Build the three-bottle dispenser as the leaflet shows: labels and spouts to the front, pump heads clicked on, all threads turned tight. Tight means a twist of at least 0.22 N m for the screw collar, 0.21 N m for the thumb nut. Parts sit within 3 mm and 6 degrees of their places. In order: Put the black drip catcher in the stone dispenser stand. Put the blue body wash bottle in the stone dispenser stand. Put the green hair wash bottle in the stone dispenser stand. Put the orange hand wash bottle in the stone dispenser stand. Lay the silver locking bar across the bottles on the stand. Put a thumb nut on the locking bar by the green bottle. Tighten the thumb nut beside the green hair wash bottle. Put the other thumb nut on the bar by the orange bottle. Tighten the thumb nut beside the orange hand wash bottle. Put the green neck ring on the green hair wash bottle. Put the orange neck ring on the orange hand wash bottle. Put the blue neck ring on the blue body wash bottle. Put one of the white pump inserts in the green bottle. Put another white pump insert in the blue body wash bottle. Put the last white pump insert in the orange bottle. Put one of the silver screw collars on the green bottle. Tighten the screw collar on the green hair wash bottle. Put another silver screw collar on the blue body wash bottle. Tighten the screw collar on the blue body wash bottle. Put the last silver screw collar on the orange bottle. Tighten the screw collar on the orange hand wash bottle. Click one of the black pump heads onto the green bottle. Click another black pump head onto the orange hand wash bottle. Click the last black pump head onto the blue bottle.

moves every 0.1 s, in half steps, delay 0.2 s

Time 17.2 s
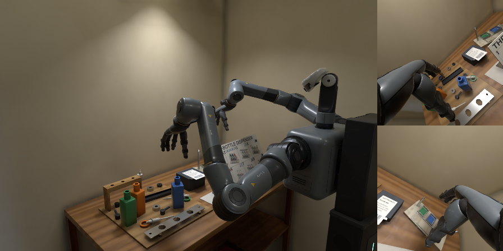C513 R548582605499600500445500584096t517487622i529606624m506607625r482607621e650549599 L494584505500600500555500416096t517513622i529394623m506393625r482393621e535596424

hold
E493498
E474494
E447489
E417482
E389476
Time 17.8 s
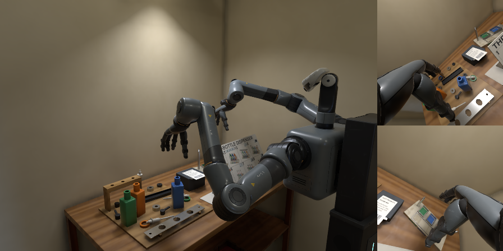C513 R548582605499600500445500584096t517487622i529606624m506607625r482607621e650549599 L494584505500600500555500416096t517513622i529394623m506393625r482393621e535596424

E365471
E349467
E341465
E340465
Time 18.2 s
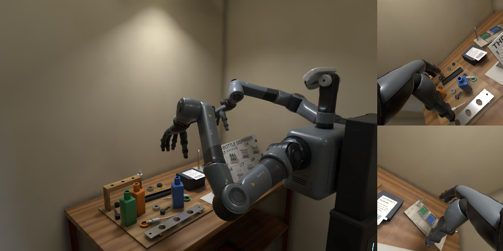C513 R548582606499600500445500584096t517487622i529606624m506607625r482607621e650549599 L494584505500600500555500416096t517513622i529394623m506393625r482393621e535596424

E347467
E361470
E382474
E410480
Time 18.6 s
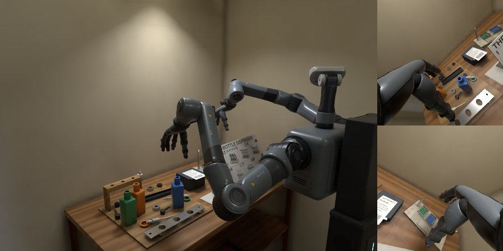C513 R548582606499600500445500584096t517487622i529606624m506607625r482607621e650549599 L494584505500600500555500416096t517513622i529394623m506393625r482393621e535596424

E443487
hold
hold
hold
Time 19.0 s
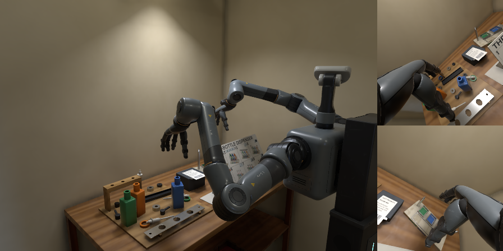C513 R548582605499600500445500584096t517487622i529606624m506607625r482607621e650549599 L494584505500600500555500416096t517513622i529394623m506393625r482393621e535596424

hold
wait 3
E505500
E519500
E541500
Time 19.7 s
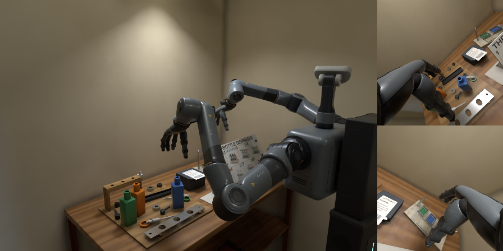C513 R548582606499600500445500584096t517487622i529606624m506607625r482607621e650549599 L494584505500600500555500416096t517513622i529394623m506393625r482393621e535596424

E566500
E592500
E614500
E634500
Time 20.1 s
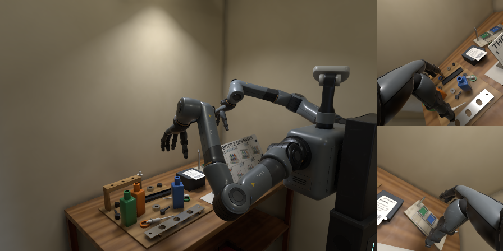C513 R548582606499600500445500584096t517487622i529606624m506607625r482607621e650549599 L494584505500600500555500416096t517513622i529394623m506393625r482393621e535596424

E651500
E664500
E672500
E676500
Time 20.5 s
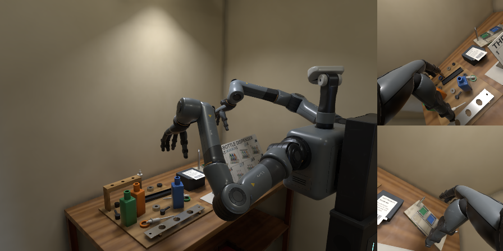C513 R548582606499600500445500584096t517487622i529606624m506607625r482607621e650549599 L494584505500600500555500416096t517513622i529394623m506393625r482393621e535596424

E676500
E671500
E663500
E650500
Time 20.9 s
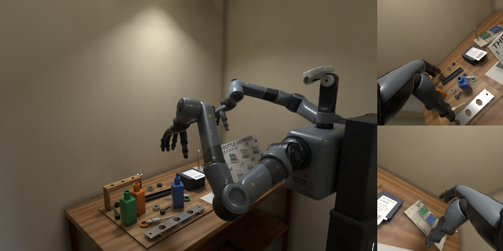C513 R548582606499600500445500584096t517487622i529606624m506607625r482607621e650549599 L494584505500600500555500416096t517513622i529394623m506393625r482393621e535596424

E633500
E613500
E590500
E564500
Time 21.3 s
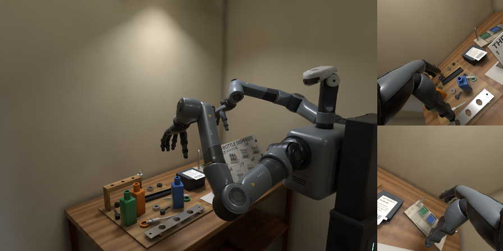C513 R548582606499600500445500584096t517487622i529606624m506607625r482607621e650549599 L494584505500600500555500416096t517513622i529394623m506393625r482393621e535596424

E537500
hold
hold
hold
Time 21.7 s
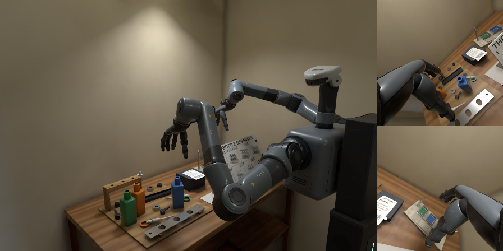C513 R548582605499600500445500584096t517487622i529606624m506607625r482607621e650549599 L494584505500600500555500416096t517513622i529394623m506393625r482393621e535596424

hold
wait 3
E492502
E476505
E454509
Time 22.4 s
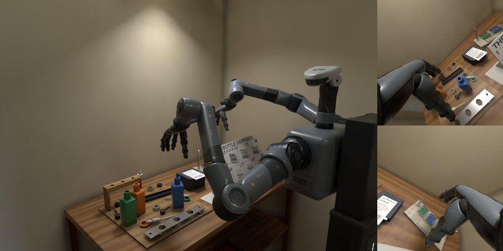C513 R548582606499600500445500584096t517487622i529606624m506607625r482607621e650549599 L494584505500600500555500416096t517513622i529394623m506393625r482393621e535596424

E430513
E406517
E385521
E366524
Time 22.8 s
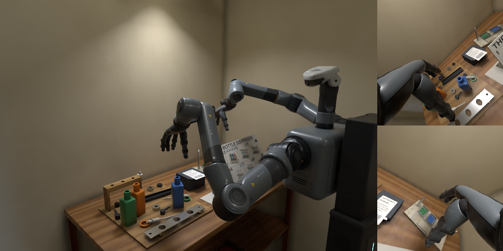C513 R548582605499600500445500584096t517487622i529606624m506607625r482607621e650549599 L494584505500600500555500416096t517513622i529394623m506393625r482393621e535596424

E350527
E337529
E328531
E321533
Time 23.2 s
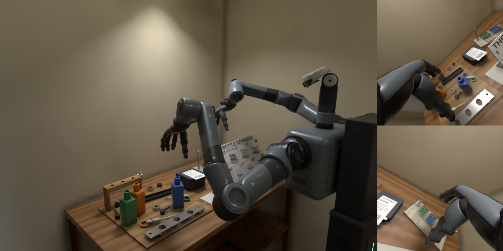C513 R548582606499600500445500584096t517487622i529606624m506607625r482607621e650549599 L494584505500600500555500416096t517513622i529394623m506393625r482393621e535596424

E319533
E322532
E327531
E337530
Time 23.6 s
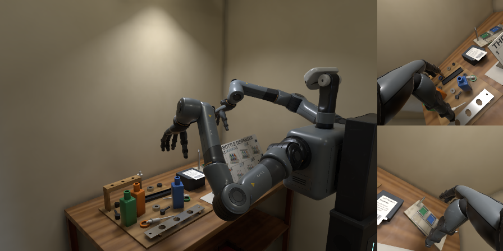C513 R548582606499600500445500584096t517487622i529606624m506607625r482607621e650549599 L494584505500600500555500416096t517513622i529394623m506393625r482393621e535596424

E351527
E368524
E386521
E408517
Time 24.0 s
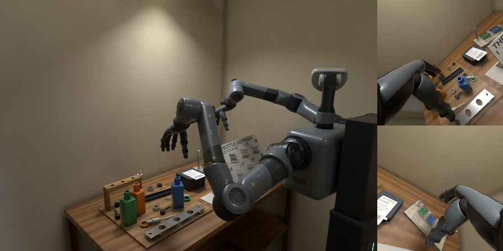C513 R548582606499600500445500584096t517487622i529606624m506607625r482607621e650549599 L494584505500600500555500416096t517513622i529394623m506393625r482393621e535596424

E432513
E457508
hold
hold
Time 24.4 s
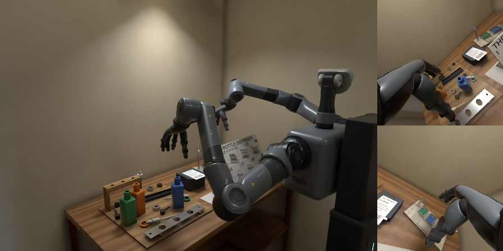C513 R548582606499600500445500584096t517487622i529606624m506607625r482607621e650549599 L494584505500600500555500416096t517513622i529394623m506393625r482393621e535596424

hold
hold
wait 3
R500496500 L500496500
R500486500e500486500 L500486500e500486500
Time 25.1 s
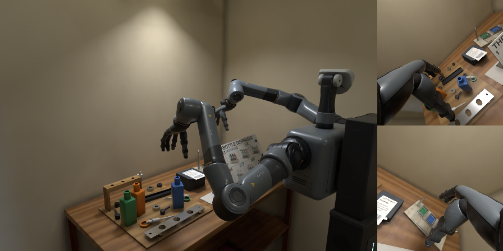C513 R548582606499600500445500584096t517487622i529606624m506607625r482607621e650549599 L494584505500600500555500416096t517513622i529394623m506393625r482393621e535596424

R500470500e500470500 L500470500e501470498
R501458498e500460500 L501458498e500460500
R503450500e498456499 L503450500e496456502
R500450500e500456497 L502450501e496454502
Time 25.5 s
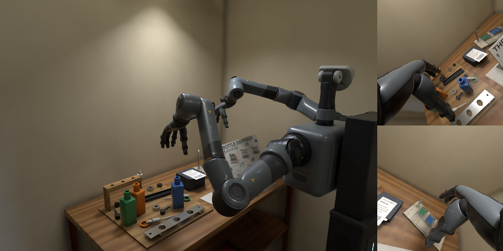C513 R548577606499600500445500584096t517487622i529606624m506607625r482607621e649545599 L494579505500600500555500416096t517513622i529394623m506393625r482393621e535593424

R500460500e500460500 L500460500e500460500
R500462500e500460500 L500462500e500462500
R500462500e500460500 L500462500e500462500
R500462500e500462500 L500462500e500462500
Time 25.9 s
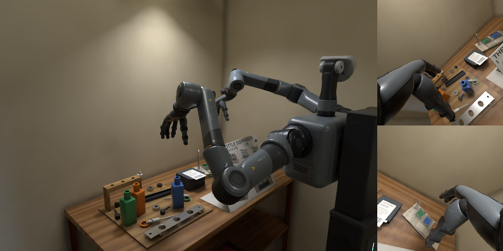C513 R548567605499600500445500584096t517487622i529606624m506607625r482607621e649536599 L494569505500600500555500416096t517513622i529394623m506393625r482393621e534583425

R501462498e500462500 L501462498e501462498
R501460498e500462500 L500460500e500462500
R502462501e500462500 L502462501e500462500
R502464501e500464500 L502464501e500464500
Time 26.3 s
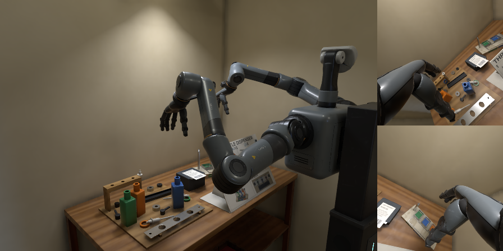C513 R548558605499600500445500584096t517487622i529606624m506607625r482607621e649527599 L494561505500600500555500416096t517513622i529394623m506393625r482393621e534575425

R500464500e500464500 L500466500e500466500
R500472500e500468503 L500472500e504468498
R500484500e500476503 L500482500e505478496
hold
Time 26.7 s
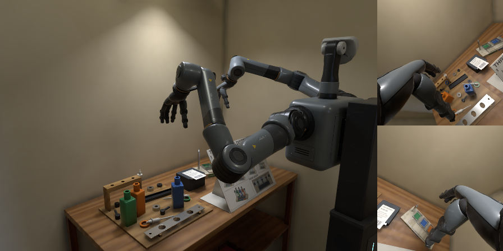C513 R548550606499600500445500584096t517487622i529606623m506607625r482607621e649519599 L494553505500600500555500416096t517513622i529394623m506393625r482393621e534566425

L500500500
hold
L500498500
hold
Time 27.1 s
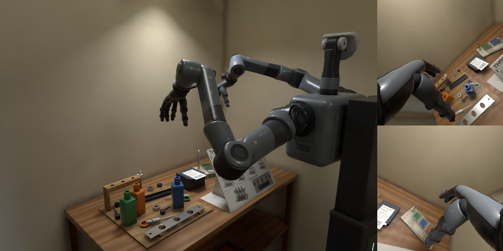C513 R548549606499600500445500584096t517487622i529606624m506607625r482607621e650516599 L494552505500600500555500416096t517513622i529394623m506393625r482393621e535564424

R502496497
R501486488500498497500
R501468473501492493500e491472485
R504448452503486487500e490452474
R510428432503482482500e485438463
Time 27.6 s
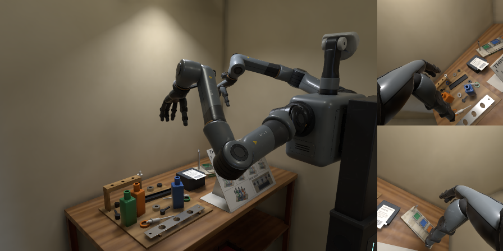C513 R549548605500600500445500583096t517487622i529606623m506607625r482607621e649516599 L494552505500600500555500416096t517513622i529394623m506393625r482393621e535564424

R518414415503480480500e485430453
R523402402504476478500e487422442
R529400394504474478500e491420433
R536402391503474477500e496422426
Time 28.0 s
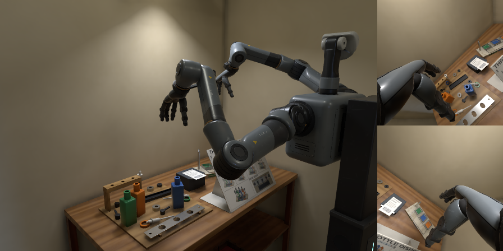C513 R551533591512599503435506576096t517487622i529606623m506607625r482607621e646503591 L494552505500600500555500416096t517513622i529394623m506393625r482393621e535564424

R540410392503476477500e499430426
R541420401505478481500e502440428
R538436415505482484500e505456438
R530452435503486487500e505468451
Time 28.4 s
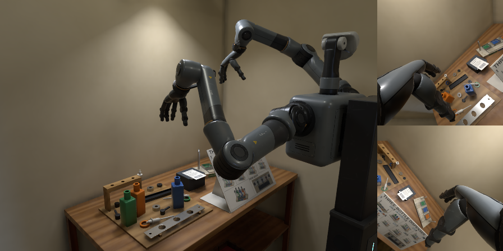C513 R559512567528596510423516562096t517487622i529606623m506607625r482607621e645486576 L494552505500600500555500416096t517513622i529394623m506393625r482393621e535564424

R521470460502490491500e504480468
R509488485e503492487
R502498497e500498497
R499500502498500499500
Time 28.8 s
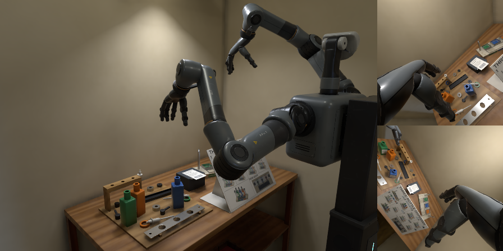C513 R566501552535592516418521554096t517487622i529606623m506607625r482607621e647478565 L494552505500600500555500416096t517513622i529394623m506393625r482393621e535564424

hold
hold
B499500498
B498500492
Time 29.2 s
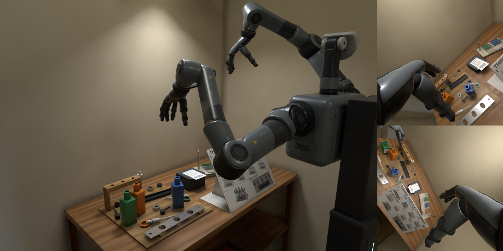C513 R566501552536592516418522553096t517487622i529606623m506607625r482607621e646478564 L494552505500600500555500416096t517513622i529394623m506393625r482393621e535564424

B496500484
B494500475
R504500501 L503498502 B492500468
B490500461
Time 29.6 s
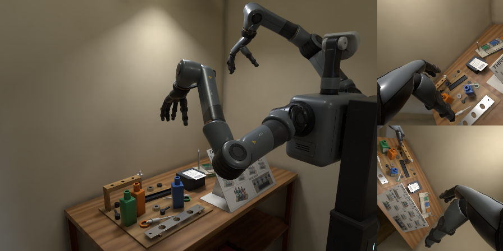C513 R567501553536592515420522555096t517487622i529606623m506607625r482607621e649478564 L495552507500600500553500415096t517513622i529394623m506393625r482393621e534564426

R504498501 B488501454
B486501448
L502500501 B485501443
B484501437
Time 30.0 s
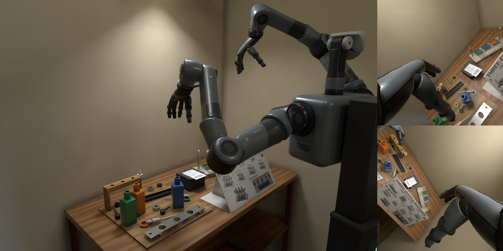C513 R578501558538592511427522564096t517487622i529606623m506607625r482607621e660478559 L501552521500600500543500409096t517513622i529394623m506393625r482393621e530564435

R502500501 B482501431
B481501428
B480501425
B480502421
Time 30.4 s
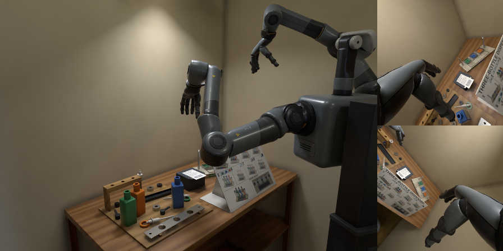C513 R596501563539592503440522577096t517487622i529606623m506607625r482607621e677478548 L513552542500600500525500403096t517513622i529394623m506393625r482393621e526563452

L500498500 B479502419
B478502418
B478502419
L500500498 B479502418
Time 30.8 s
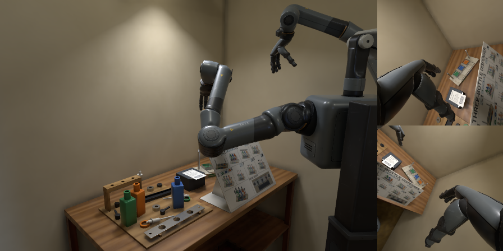C513 R620501564539592494460522589096t517487622i529606623m506607625r482607621e694478531 L534552563500600500501500400096t517513622i529394623m506393625r482393621e525563473

L500500498 B479502419
B480502423
B480502424
B480502427
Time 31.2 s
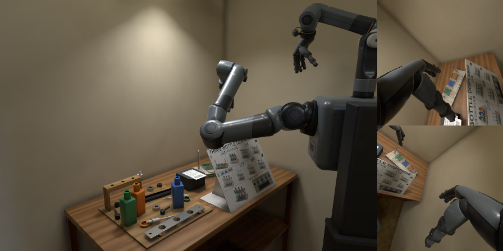C513 R644501559536592485484522596096t517487622i529606623m506607625r482607621e708478508 L561552580500600500476500403096t517513622i529394623m506393625r482393621e529563495

B482502432
B483502436
B485501442
L498500501 B486501447
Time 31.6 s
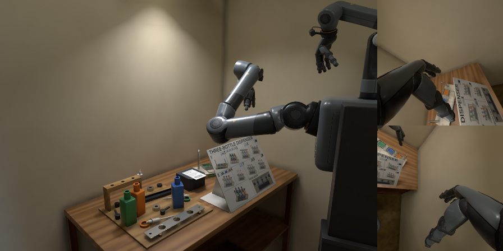C513 R664501549531592477506522597096t517487622i529606623m506607625r482607621e715478485 L588552588500600500454500411096t517513622i529394623m506393625r482393621e538563513

B487501452
R498500501 B489501458
B491501465
L497500499 B493501473
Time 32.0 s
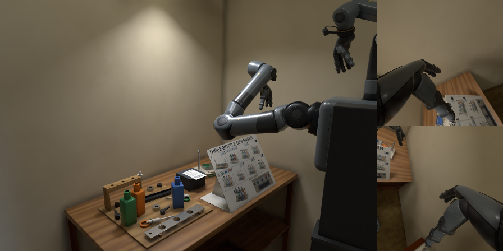C513 R677501539527592472522522595096t517487622i529606623m506607625r482607621e717478468 L609552591500600500440500420096t517513622i529394623m506393625r482393621e546563525

R498500501 B495501481
B497501488
R497500502 B498501496
B493501509
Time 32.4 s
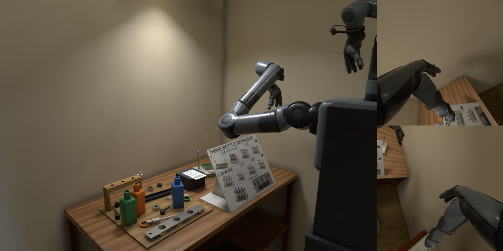C513 R683501533525592470530522593096t517487622i529606623m506607625r482607621e716478459 L619551590500600500433500425096t517513622i529394623m506393625r482393621e552564530

B482500526
L494498495 B470499546
L485496489 B462498562
R481494486 L482496488 B456497571
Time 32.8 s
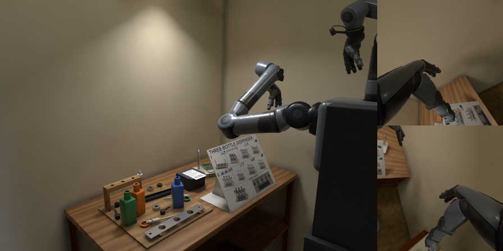C513 R681501533525592470529523593096t517487622i529606623m506607625r482607621e713478457 L616552588499600499435499424096t517513622i529394623m506393625r482393621e548563525

B453497574
L501498497 B454497570
B460497561
B469498548
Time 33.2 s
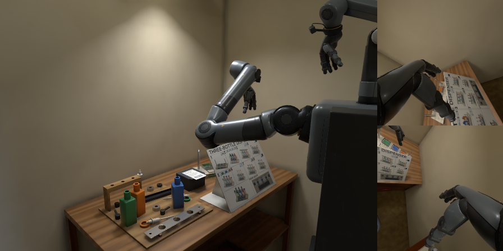C513 R649501522531592475511522597096t517487622i529606623m506607625r482607621e697478456 L575552565500600500450500413096t517513622i529394623m506393625r482393621e522564492

B479499532
L507502508
R507504510 L510504512 B505499503
R510504512 B520499500
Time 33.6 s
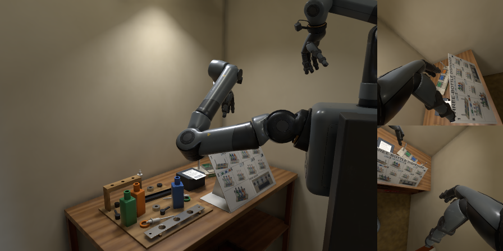C513 R628500510534592480497522598096t517487622i529606623m506607625r482607621e686478453 L549551542500600501463501407096t517513622i529394623m506393625r482393621e507564463

B533499503
B545499506
L500502508 B553499508
R500502508 B558500511
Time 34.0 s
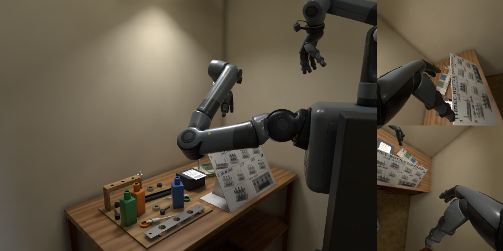C513 R631500517534592481495522597096t517487622i529606623m506607625r482607621e688478461 L550551548500600501464501407096t517513622i529394623m506393625r482393621e509564468

B560500513
B559500512
B554500509
B544500509
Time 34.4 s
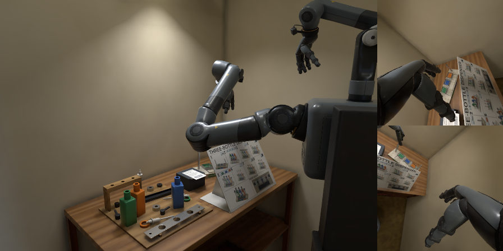C513 R636501542534592481492522597096t517487622i529606623m506607625r482607621e695478486 L555552570500600500467500406096t517513622i529394623m506393625r482393621e516564488

B533500506
B520499504
hold
hold
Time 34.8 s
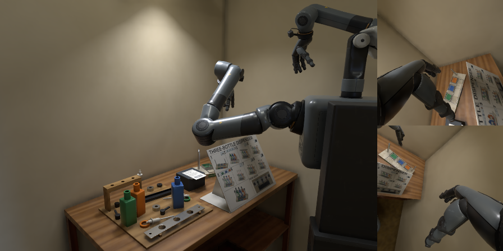C513 R641501563535592482490523597096t517487622i529606623m506607625r482607621e700478506 L559552589500600499469499405096t517513622i529394623m506393625r482393621e521564505

hold
hold
hold
hold
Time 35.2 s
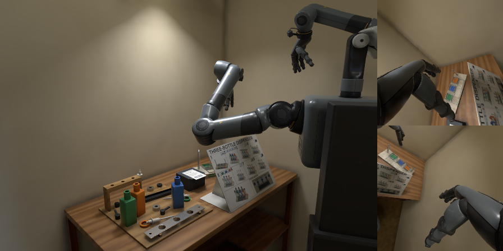C513 R640501562535592483490522597096t517487622i529606623m506607625r482607621e701478509 L558551588500600500470500405096t517513622i529394623m506393625r482393621e522564506

hold
hold
hold
hold
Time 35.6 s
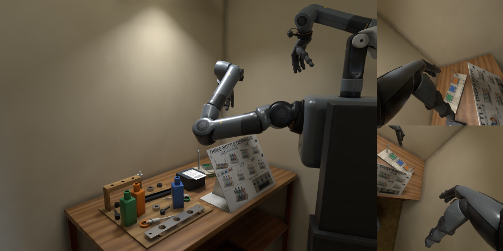C513 R641501564535592482490523597096t517487622i529606623m506607625r482607621e701478508 L559552589500600500470500405096t517513622i529394623m506393625r482393621e522564506

B500500500 E502500
E512500
E530499
E553499
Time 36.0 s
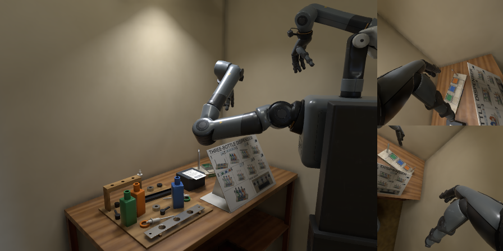C513 R640501563535592482490522597096t517487622i529606623m506607625r482607621e701478508 L559552589500600500469500405096t517513622i529394623m506393625r482393621e522564506

E577499
E599498
E620498
E639498
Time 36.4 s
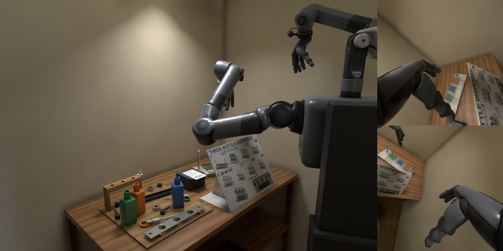C513 R640501563535592482490522597096t517487622i529606623m506607625r482607621e701478508 L559552589500600500469500405096t517513622i529394623m506393625r482393621e522564506

E654498
E666497
E675497
E679497
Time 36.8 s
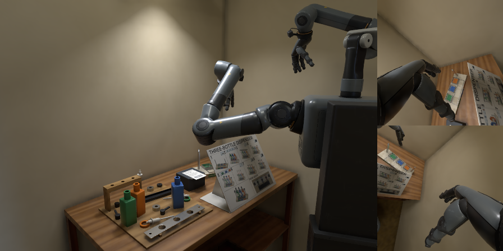C513 R640501563535592482490522597096t517487622i529606623m506607625r482607621e701478508 L559552589500600500469500405096t517513622i529394623m506393625r482393621e522564506

E681497
E678497
E672498
E662498
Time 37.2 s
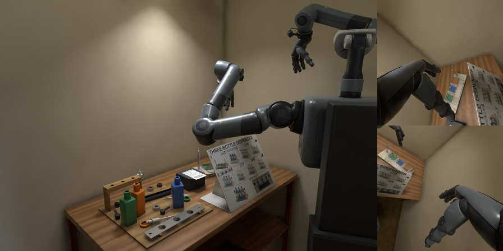C513 R640501563535592482490522597096t517487622i529606623m506607625r482607621e701478508 L559552589500600500469500405096t517513622i529394623m506393625r482393621e522564506

E648498
E631498
E612498
E591498
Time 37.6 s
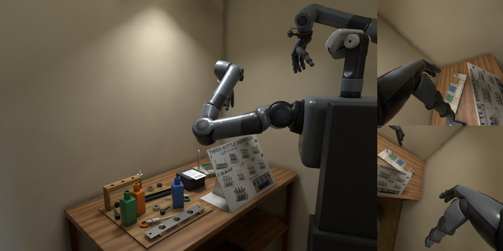C513 R640501563535592482490522597096t517487622i529606623m506607625r482607621e701478508 L559552589500600500469500405096t517513622i529394623m506393625r482393621e522564506

E567499
E543499
hold
hold
